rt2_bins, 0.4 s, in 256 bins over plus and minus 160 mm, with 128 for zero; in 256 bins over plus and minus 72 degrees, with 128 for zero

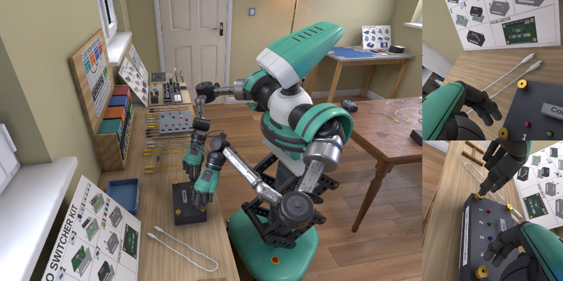R 454 -32 86, 1 1 -100, 62 78 1, 21, tips 15 29 124, 24 65 125, 6 65 125, -10 40 66, -22 39 59. L 488 123 99, 1 0 -100, -78 -63 0, 22, tips 15 -28 124, 24 -65 125, 6 -66 125, -10 -40 66, -22 -39 59. Base. Camera 713 768 805, -31 -78 -54, -93 37 1

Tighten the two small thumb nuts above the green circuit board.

0 129 128 129 128 128 140 229 128 133 128 128 123 128 128 122 128 128 128 128 128 128 128 127 132 119 128 128 128 228 128 124 128 128 133 128 128 134 128 128 128 128 128 128 128 128 128 128
